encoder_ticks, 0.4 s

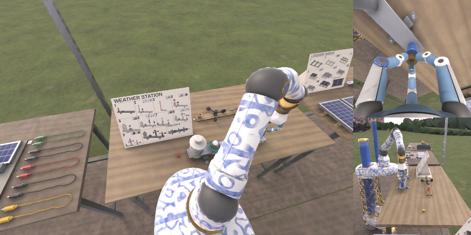R joints 38 42 -33 88 25 58 -5, 322 -446 131, -1 0 -100, 31 -95 -1, 19, tips 0 -18 146, 16 8 146, -16 9 146. Torso joints 588. Base. Head -14 50. Camera 14 132 757, 62 -16 -77, -25 -97 0
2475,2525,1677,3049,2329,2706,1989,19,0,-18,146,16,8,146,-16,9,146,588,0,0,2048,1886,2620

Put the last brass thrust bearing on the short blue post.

2481,2544,1688,3063,2341,2672,1979,5,0,-6,141,3,-1,138,-3,-1,139,588,0,0,2048,1888,2621
